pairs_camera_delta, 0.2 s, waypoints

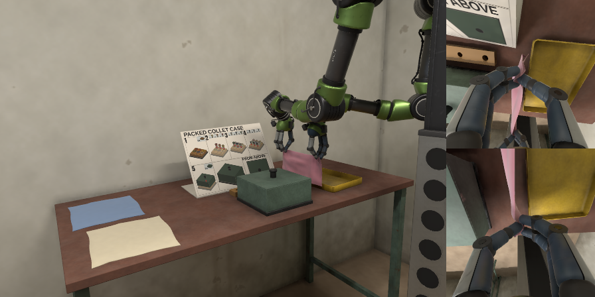R 391 31 1355, 8 97 21, 84 -18 52, 0, tips 0 -5 142, 12 6 145, -12 7 145. L 287 3 1517, 2 98 19, 84 -12 53, 0, tips 0 3 141, 12 -9 144, -12 -7 144. Base. Camera 474, -4 -98 -20

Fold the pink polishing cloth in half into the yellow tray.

R: position x=+1 y=+10 z=+2 rotation rx=+0.0 ry=-0.1 rz=+0.4 thumb thumb_x=+0 thumb_y=+19 thumb_z=-11 index index_x=+0 index_y=-15 index_z=-8 middle middle_x=+0 middle_y=-16 middle_z=-7 | L: position x=+0 y=+9 z=+3 rotation rx=+0.2 ry=+0.1 rz=-0.3 thumb thumb_x=+0 thumb_y=-16 thumb_z=-10 index index_x=+0 index_y=+12 index_z=-6 middle middle_x=+0 middle_y=+16 middle_z=-7 | base forward=+0 left=-1 turn_left=+0.0
